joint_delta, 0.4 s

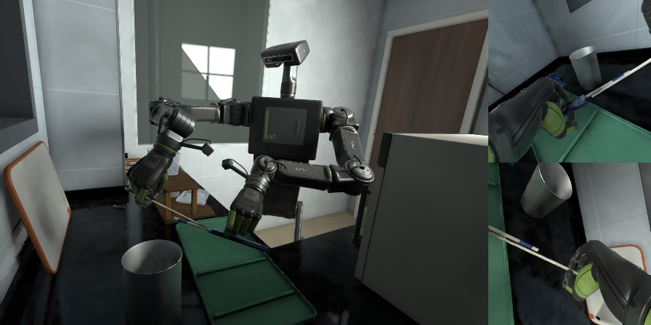R joints 88 46 -90 88 58 -83 48, 569 -310 953, -22 -25 -94, 97 -19 -18, 0, tips 17 37 106, 19 52 108, 7 44 63, -10 42 56, -22 41 51. L joints 59 7 -76 85 7 -70 89, 579 -99 897, 31 -28 -91, -95 -8 -29, 9, tips 17 -30 107, 18 -62 108, 6 -45 63, -10 -43 56, -22 -42 51. Torso joints 422. Base. Camera 1099 21 1214, -96 -17 -23, -19 98 7

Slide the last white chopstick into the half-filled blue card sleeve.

R498482497506485485526500t501506497i501494497m500499501r500500500l501500500 L500500500500500500500491t500494497i501506497m500500500r500500500l500500500 B500500500
